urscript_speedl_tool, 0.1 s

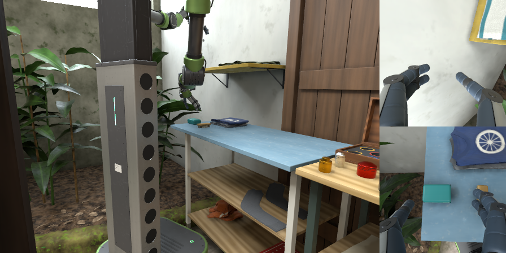R 18 153 1585, 40 87 27, 57 0 -82, 114, tips 0 -66 146, 12 65 147, -12 65 147. L 121 -388 1945, 72 53 45, -45 85 -28, 50, tips 0 34 145, 12 -33 147, -12 -33 146. Base. Camera 1073, 0 18 98, 100 0 0

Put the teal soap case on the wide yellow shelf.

speedl(in_tool([-0.022, -0.042, 0.061, -0.12, -0.04, 0.14]), a=5) # right
rq_move(26) # right
set_thumb([0.000, 0.000, 0.000]) # right
set_index([0.000, 0.000, 0.000]) # right
set_middle([0.000, 0.000, 0.000]) # right
speedl(in_tool([0.000, 0.000, 0.000, 0.00, 0.00, 0.00]), a=5) # left
rq_move(153) # left
set_thumb([0.000, 0.000, 0.000]) # left
set_index([0.000, 0.000, 0.000]) # left
set_middle([0.000, 0.000, 0.000]) # left
set_base([0.000, 0.000, 0.00])
